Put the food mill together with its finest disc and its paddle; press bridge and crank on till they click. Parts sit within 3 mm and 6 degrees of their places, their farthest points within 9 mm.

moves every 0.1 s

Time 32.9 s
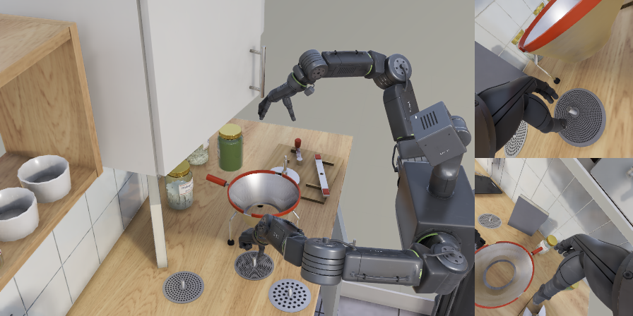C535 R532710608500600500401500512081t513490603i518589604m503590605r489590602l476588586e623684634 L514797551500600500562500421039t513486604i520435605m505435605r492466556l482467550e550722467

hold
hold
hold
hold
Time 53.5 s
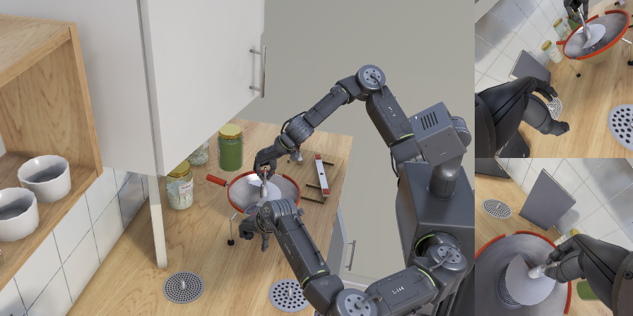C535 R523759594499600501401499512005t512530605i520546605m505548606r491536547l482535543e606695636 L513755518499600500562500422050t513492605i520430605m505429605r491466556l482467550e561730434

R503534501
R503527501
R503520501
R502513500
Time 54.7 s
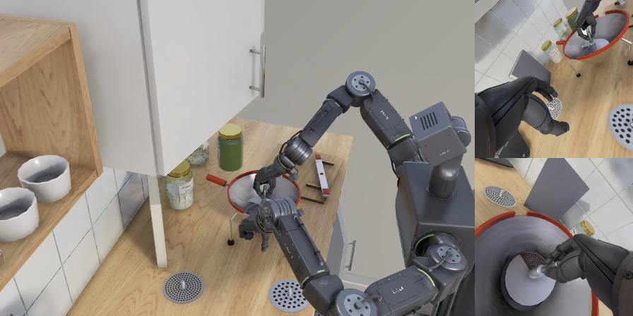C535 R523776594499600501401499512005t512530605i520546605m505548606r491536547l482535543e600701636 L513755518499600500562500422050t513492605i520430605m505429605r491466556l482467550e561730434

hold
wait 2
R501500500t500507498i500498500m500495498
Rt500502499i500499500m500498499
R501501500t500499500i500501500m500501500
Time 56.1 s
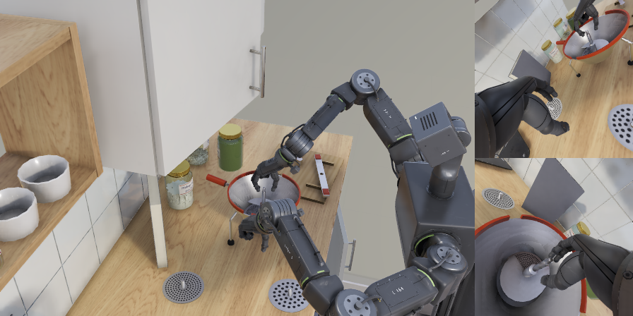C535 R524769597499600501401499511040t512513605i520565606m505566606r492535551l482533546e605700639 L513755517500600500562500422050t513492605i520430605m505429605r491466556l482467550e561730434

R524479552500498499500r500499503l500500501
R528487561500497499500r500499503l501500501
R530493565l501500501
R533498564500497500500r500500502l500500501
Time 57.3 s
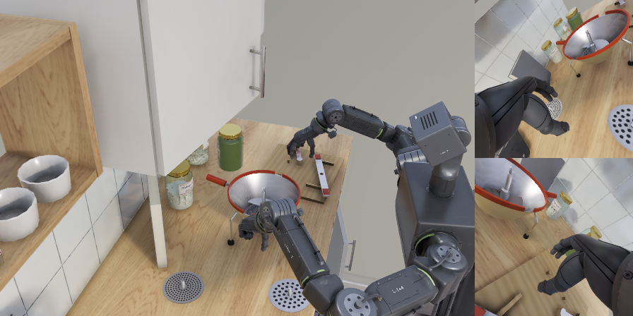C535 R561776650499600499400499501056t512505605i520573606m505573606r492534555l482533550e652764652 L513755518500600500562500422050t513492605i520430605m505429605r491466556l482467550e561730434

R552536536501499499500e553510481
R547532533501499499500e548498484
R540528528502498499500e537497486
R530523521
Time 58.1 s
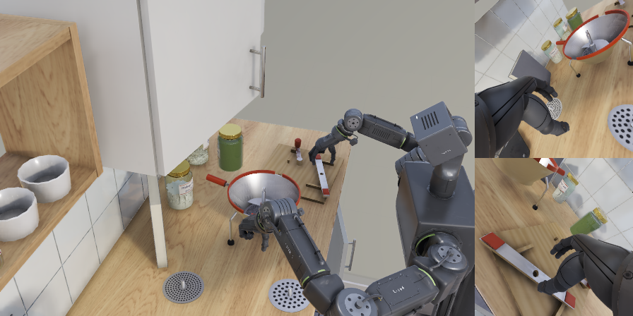C535 R581792664500600500400500499056t512505605i520573606m505573606r492534556l482533550e673768643 L513755518499600500562500422050t513492605i520430605m505429605r491466556l482467550e561730435

hold
hold
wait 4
R500499498
hold
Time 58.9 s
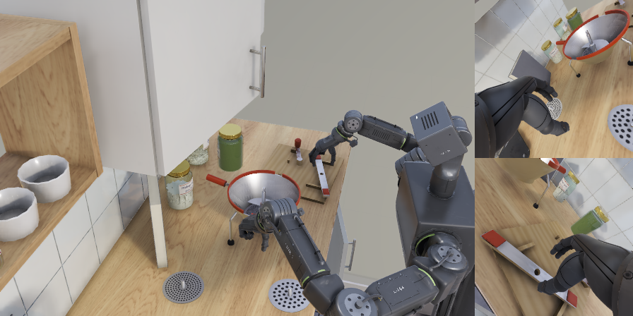C535 R582794664500600500400500499056t512505605i520573606m505573606r492534556l482533550e673768642 L513755518499600500562500422050t513492605i520430605m505429605r491466556l482467550e561730435

hold
hold
R500508498i500498500m500497500
R500518497t500503500i500496500m500495500
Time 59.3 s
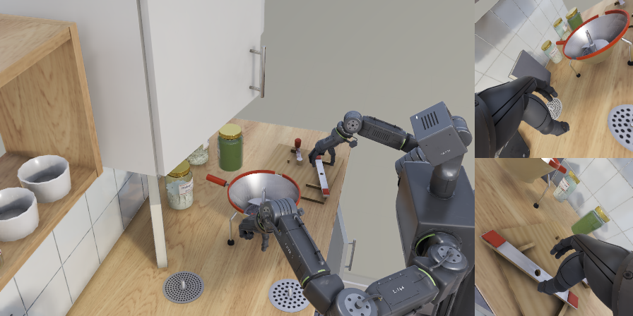C535 R581795664500600500400500499054t512505605i520572606m505572606r492534556l482533550e673768642 L513755518499600500562500422050t513492605i520430605m505429605r491466556l482467550e561730435

R500526498i500496500m500495500
R500528498t500503500i500495500m500495500
R501524499t500503500i500495500m500494500
R501518499t500503500i500495500m500494500
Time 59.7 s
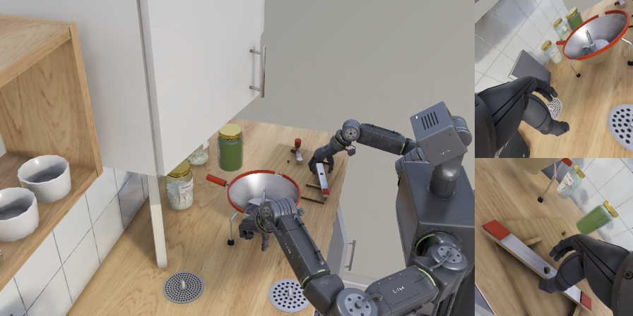C535 R581804663500600500400500499044t513509605i520565606m505565606r492534556l482533550e673770641 L513755518499600500562500422050t513492605i520430605m505429605r491466556l482467550e561730435

R501511499t500503500i500495500m500494500
Rt500504500i500494500m500494500
Ri500494500m500494500
Rt500504500i500494500m500494500
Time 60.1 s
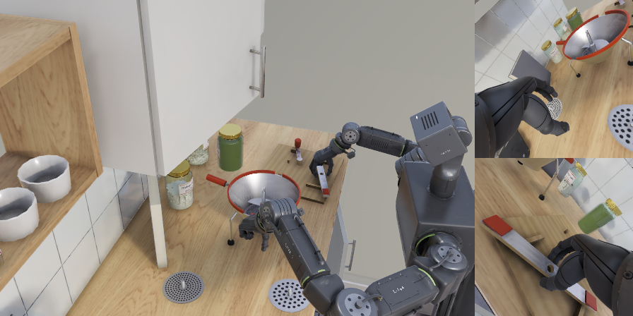C535 R581806663500600500400500499033t513513605i520558606m505557606r492534556l482533550e674771641 L513755518499600500562500422050t513492605i520430605m505429605r491466556l482467550e561730435

Rt500505500i500494500m500494500
Rt500506500i500494500m500494500
Rt500506500i500494500
Rt500507499i500494499m500500499
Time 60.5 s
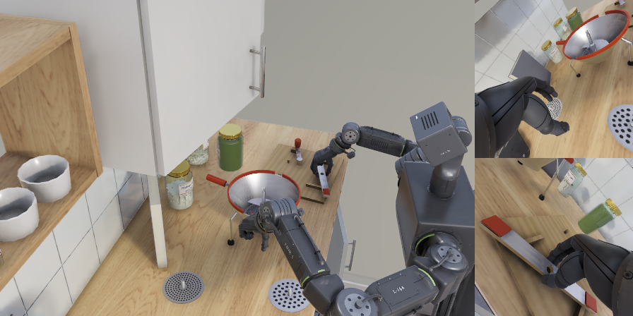C535 R581806663500600500400500499023t513517605i520552606m505552606r492534556l482533550e673771641 L513755518499600500562500422050t513492605i520430605m505429605r491466556l482467550e561730435

Rt500505499i499498499m500497498
R501498499t501509498i499496499m500494498r500500499l500500499
R501495499t501513497i498494498m500492497r500500497l500500498
R501492499
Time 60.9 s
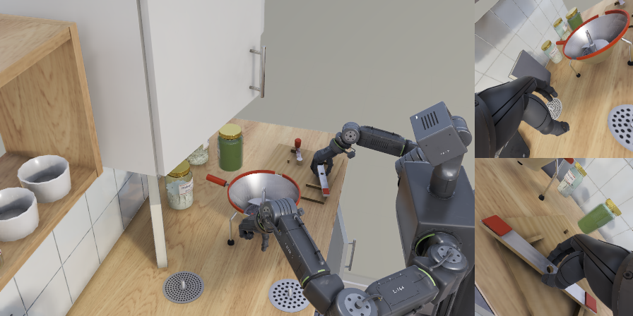C535 R581806663500600500400500499021t513518605i520552606m506552606r492534554l482533548e674771641 L513755518499600500562500422050t513492605i520430605m505429605r491466556l482467550e561730435

R501488499l501500498
R501484499r500500498l501500498e501494503
R501480498m499494498r500500498e499491505
R501476499e498492505
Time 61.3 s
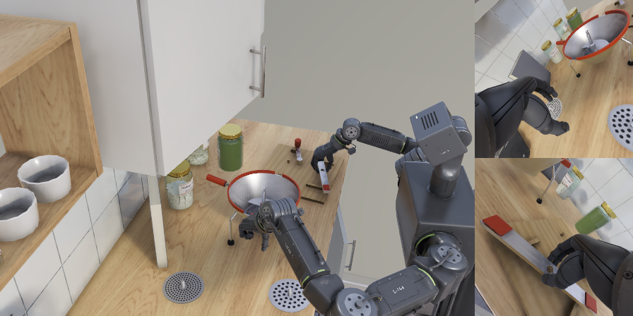C535 R581801663500600501400500499021t513518605i520552606m506552606r492533551l483533546e673769641 L513755518499600500562500422050t513492605i520430605m505429605r491466556l482467550e561730435

R502477499r500500498l500500498
R501480499
R501487498
Rr500501498l500501499
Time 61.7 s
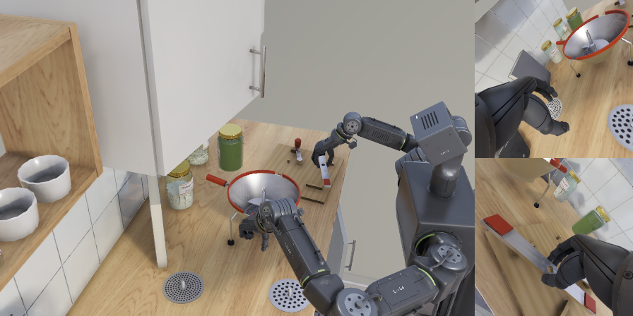C535 R581795663500600500400500499021t513518605i520552606m505552606r492533550l482533545e673768642 L513755518499600500562500422050t513492605i520430605m505429605r491466556l482467550e561730435

hold
R501498499
hold
Ri500494498r500501499l500501499
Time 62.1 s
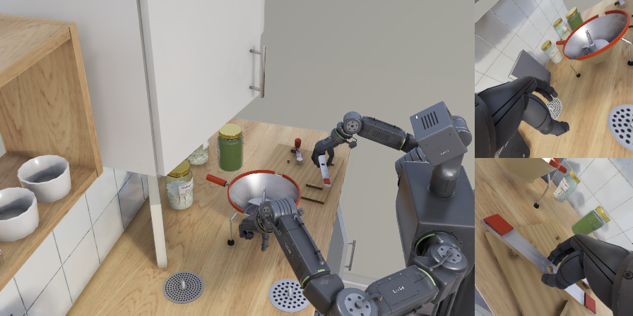C535 R581795663500600500400500499021t513518605i520552606m505552606r492534548l482534544e673768643 L513755518499600500562500422050t513492605i520430605m505429605r491466556l482467550e561730434

R498495497500501500500
R493488494500502500500
R485478490500504500500
R478469486500505500500
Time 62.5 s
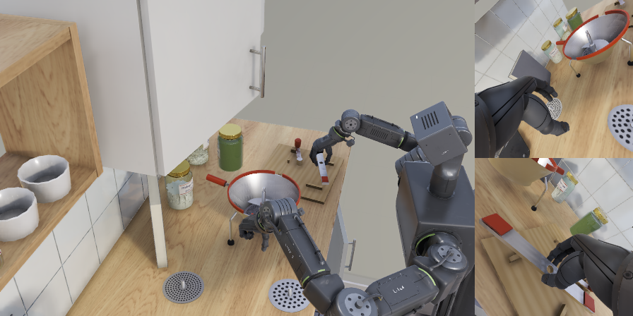C535 R578791662500600500400500501021t513518605i521552606m505552606r492535548l482535543e671767644 L513755518499600500562500422050t513492605i520430605m505429605r491466556l482467550e561730434

R471461482500506501500t500512497r499501499
R465454478500507501500
R462449476501508501500
R460446476501509501500
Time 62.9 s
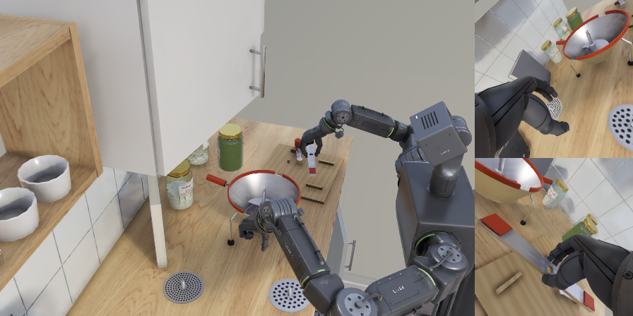C535 R566776656500600501400500510021t512518604i521552605m505552606r491536547l482535543e661759651 L513755518499600500562500422050t513492605i520430605m505429605r491466556l482467550e561730434

R459447473501509501500
R457451470500509501500
R456458464500509501500
R455469457500509501500
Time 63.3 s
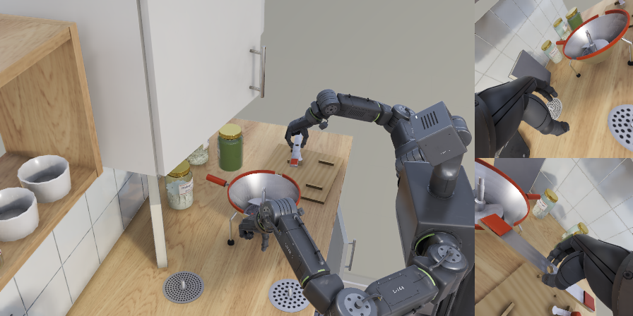C535 R553762648500600501402500519021t512518604i521552605m505552606r491536547l482535543e646744657 L513755518499600500562500422050t513492605i520430605m505429605r491466556l482467550e561730434

R455479450501509501500
R456489444500509501500
R460495440500509501500
R465498437500509501500e446442477
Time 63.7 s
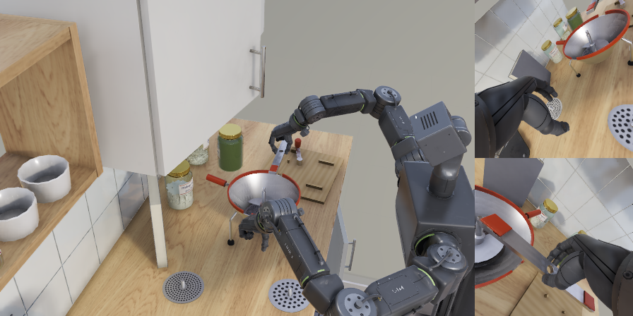C535 R536757629500600502405499530021t512518604i521552605m505552606r491536547l482535543e628725656 L513755518499600500562500422050t513492605i520430605m505429605r491466556l482467550e561730434

R470499435500509501500e446442469
R474499433500509501500e447445462
R479499435500508501500e450450457
R482499440500507501500e454459455
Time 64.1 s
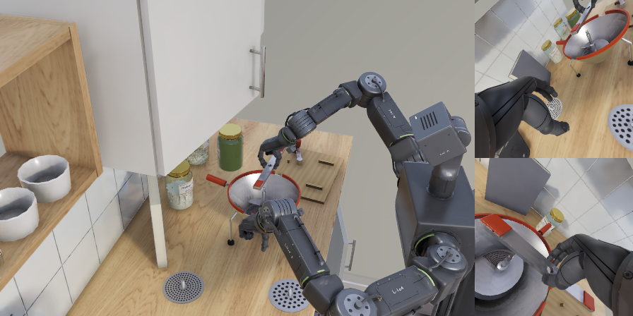C535 R526757608499600502408499540021t512518604i521552605m505552606r491536547l482535543e610706645 L513755518499600500562500422050t513492605i520430605m505429605r491466556l482467550e561730434

R486500450500506501500
R490503461500505500500t502512498m500493497
R494505475
R497508486
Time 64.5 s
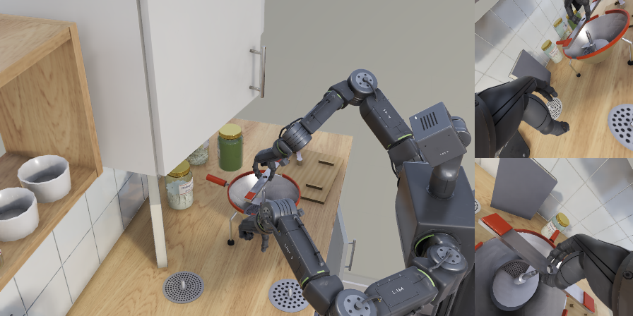C535 R522759595500600503411498545021t513518605i521552605m506551606r491536547l482535543e599698634 L513755517500600500562500422050t513492605i520430605m505429605r491466556l482467550e561730434

R500509495
R501510499
R502508500
R502505500500500501500
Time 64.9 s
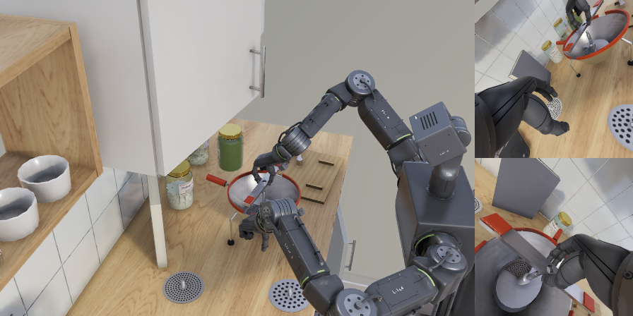C535 R521762595499600503411498545021t513518605i521552605m506551606r491536547l482535543e598699633 L513755518499600500562500422050t513492605i520430605m505429605r491466556l482467550e561730434

hold
hold
R501499500
hold
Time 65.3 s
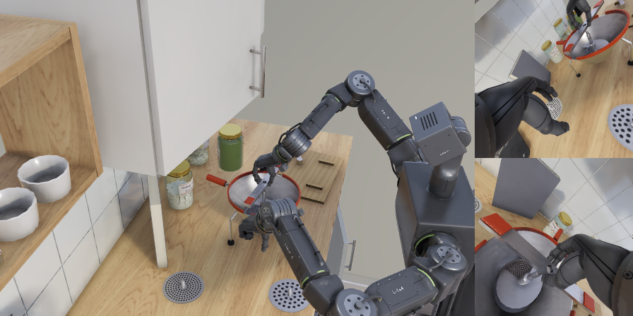C535 R521762595499600503411498545021t513518605i521552605m506551606r491536547l482535543e598699634 L513755517499600500562500422050t513492605i520430605m505429605r491466556l482467550e561730434

hold
hold
R502499500
R502499501
hold
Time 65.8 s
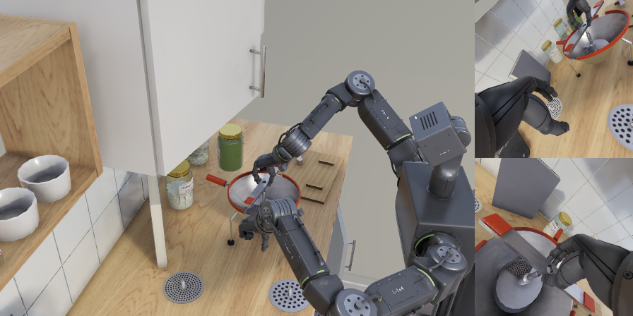C535 R521762595499600503411498545021t513518605i521552605m506551606r491536547l482535543e598699634 L513755517500600500562500422050t513492605i520430605m505429605r491466556l482467550e561730434

hold
hold
hold
R501503499501501499500
R500507498501502498500
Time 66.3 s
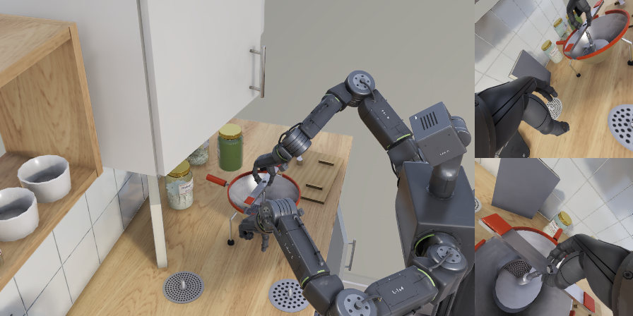C535 R521763595499600503411498545021t513518605i521552605m506551606r491536547l482535543e598699634 L513755518499600500562500422050t513492605i520430605m505429605r491466556l482467550e561730434

R500510498501502498500
R500509499
R501509499
R502508500
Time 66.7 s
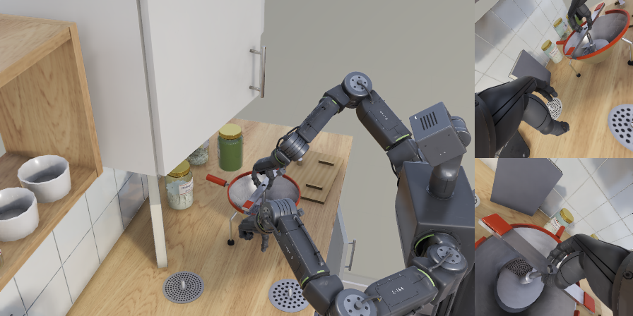C535 R521766595501600504411499546021t513518605i521552605m506551606r491536547l482535543e595700632 L513755517500600500562500422050t513492605i520430605m505429605r491466556l482467550e561730434

R502508500
R502508500
R501507500
R501506500
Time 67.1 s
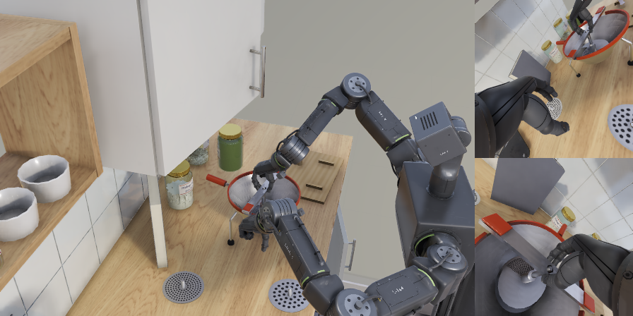C535 R521769595501600504411499546021t513518605i521552605m506551606r491536547l482535543e594701632 L513755518499600500562500422050t513492605i520430605m505429605r491466556l482467550e561730434

R501504501
R502503501
R502502501
hold
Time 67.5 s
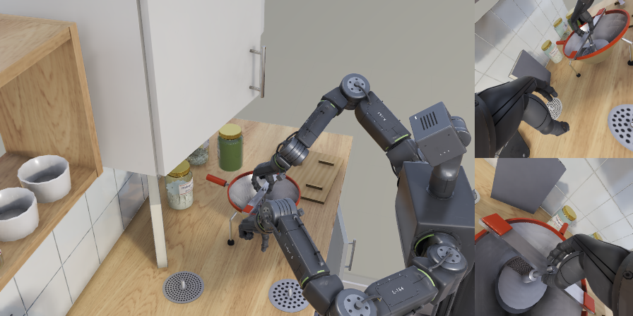C535 R521771595501600504411499546021t513518605i521552605m506551606r491536547l482535543e594701632 L513755517500600500562500422050t513492605i520430605m505429605r491466556l482467550e561730434

hold
hold
R502500500
R502502501
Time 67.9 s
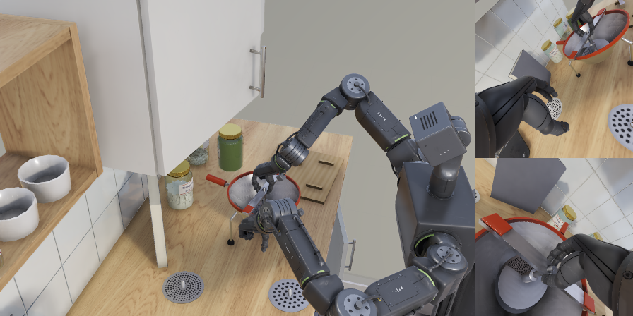C535 R521771595501600504411499546021t513518605i521552605m506551606r491536547l482535543e594701633 L513755517500600500562500422050t513492605i520430605m505429605r491466556l482467550e561730434

R502504501
R502504501
hold
hold
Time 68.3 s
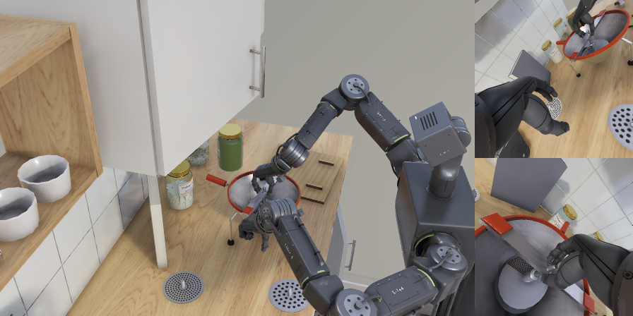C535 R521773595501600504411499546021t513518605i521552605m506551606r491536547l482535543e594702633 L513755517500600500562500422050t513492605i520430605m505429605r491466556l482467550e561730434

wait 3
Rt500516497i498493498m499492497
Rt502527491i497487495m498487493r500500501l500500501
R501500500t503537484i497482492m498482490
R501501500
R501502500t504537484i496481492m499481490r500501499l500500499
R502503500
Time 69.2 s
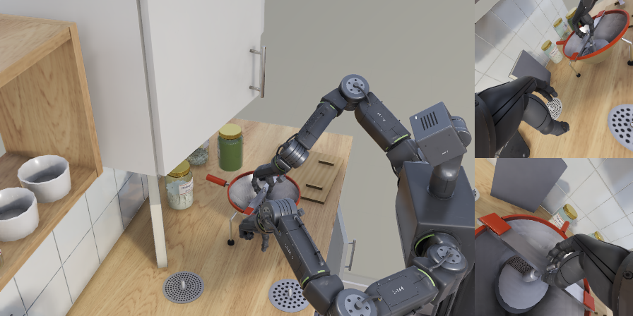C535 R521773595501600504412499547019t514519605i522551605m507551605r491536548l481535544e594702633 L513755517499600500562500422050t513492605i520430605m505429605r491466556l482467550e561730434

R501505500
R501506501
R502507502
R502508502
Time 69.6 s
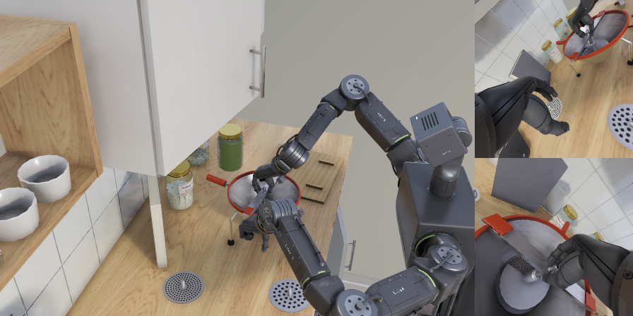C535 R521773595501600504411499546019t512520605i518551605m503551605r491536547l481535543e593702633 L514755517499600500562500422050t513492605i520430605m505429605r491466556l482467550e561730434

hold
R501508502
R502508502
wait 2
R502504502
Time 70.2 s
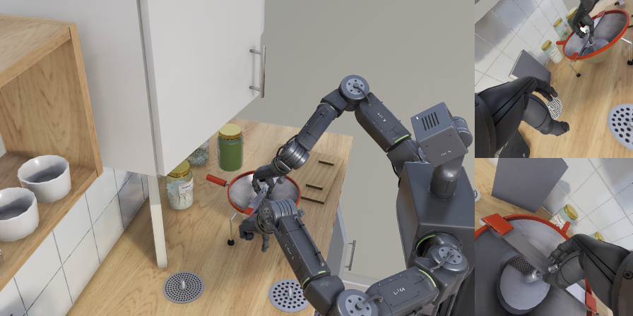C535 R521774595500600504411499546019t512520605i518551605m503551605r491536547l481535543e593702632 L514755517499600500562500422050t513492605i520430605m505429605r491466556l482467550e561730434

R502500502
R502498502
R502495502
hold
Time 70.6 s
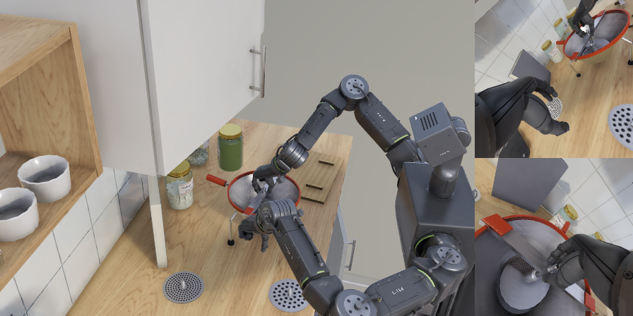C535 R521773595501600504411499546019t512519605i519551605m503551605r491536547l481535543e594702633 L513755517500600500562500422050t513492605i520430605m505429605r491466556l482467550e561730434

hold
hold
R502498502t503529490i499485494m501485493
R502499502t501511498i500495499m501495498
R502499501t500499500i499500500m499500500
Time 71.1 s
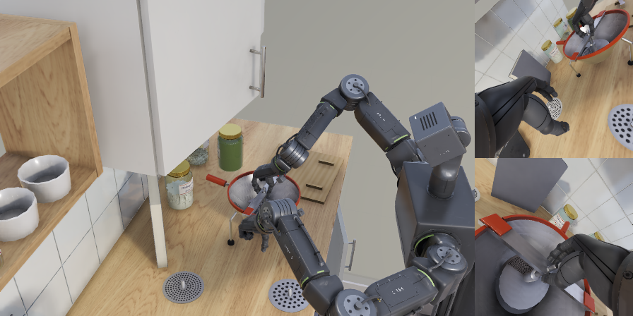C535 R521773595501600504411499546021t513518605i520552606m505551606r491536547l481535543e594702633 L513755517499600500562500422050t513492605i520430605m505429605r491466556l482467550e561730434

Ri499501500m498501500
Rt499499499i499502499m499502499
Rt499499499i499502499m499502499
Rt500496500i500506500m500507500r500499501l500500501
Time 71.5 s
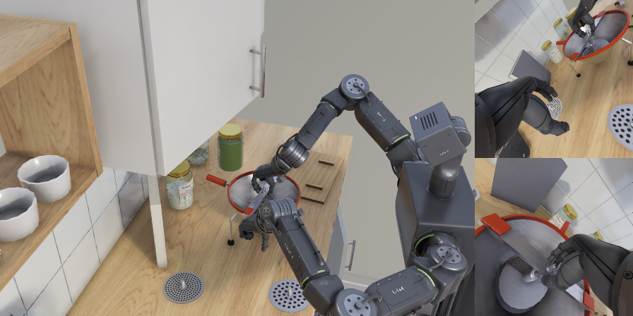C535 R521773595501600504411499546026t512516604i518554605m503554605r491536547l481535543e594702633 L513755518499600500562500422050t513492605i520430605m505429605r491466556l482467550e561730434

Rt500493500i501511500m501511500r500500503
Rt500490500i501515500m501515500r500499504l501498504
R501498500i501513500m501513500r500497504l501497504
R501491501t500496500m501508500r500498504l501499504
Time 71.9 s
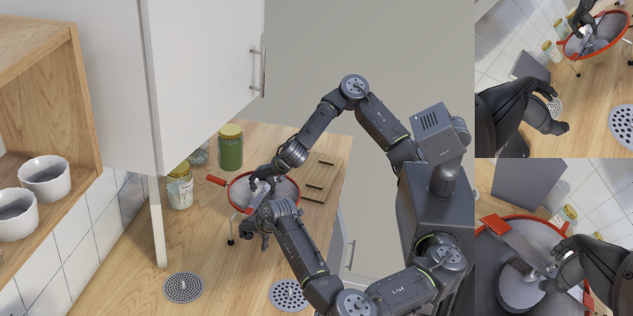C535 R521773595501600504411499546051t512506604i519570605m504571606r491534552l482533547e594702633 L513755517500600500562500422050t513492605i520430605m505429605r491466556l482467550e561730434

R501482504501499500500r500499504l500500503
R502476515502496500500e513499510
R502474529503494499500
R502480545504492499500r500500501l501500501
